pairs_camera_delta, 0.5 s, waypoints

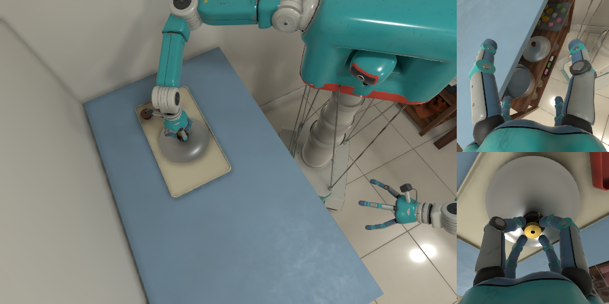R -176 -75 1029, 5 41 91, 85 -49 17, 34, tips 0 -24 123, 23 0 123, 0 23 123, -23 0 123. L 456 167 884, -68 -3 73, 15 -98 10, 126, tips 0 73 123, 73 0 123, 0 -73 123, -73 0 123. Base. Camera 965, -6 -42 -91

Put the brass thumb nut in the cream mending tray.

R: position x=+0 y=-1 z=-3 rotation rx=+3.4 ry=+26.0 rz=+57.7 grip=+6 thumb thumb_x=+0 thumb_y=-2 thumb_z=+0 index index_x=+3 index_y=+0 index_z=+0 middle middle_x=+0 middle_y=+4 middle_z=+0 ring ring_x=-4 ring_y=+0 ring_z=+0 | L: position x=+0 y=+0 z=+0 | base forward=+0 left=+0 turn_left=+0.0
